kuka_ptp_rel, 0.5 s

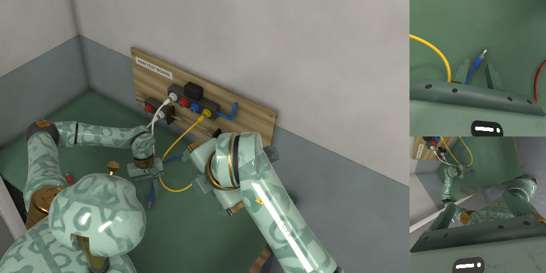R joints 145 29 -66 96 -82 110 -127, 329 -29 1326, 12 52 -85, 4 -86 -51, 110. L joints 78 77 -84 105 -107 86 -112, 417 373 811, -10 -28 -95, -94 35 0, 37. Torso joints 249. Base. Camera 8 -418 1943, 45 55 -70, 79 -61 2

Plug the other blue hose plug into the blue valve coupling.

R: PTP_REL {A1 -0.03, A2 -0.08, A3 -0.06, A4 -0.10, A5 -0.04, A6 -0.01, A7 -0.06}
L: PTP_REL {A1 -2.11, A2 -1.14, A3 -0.60, A4 -0.39, A5 -0.20, A6 -3.01, A7 1.32}
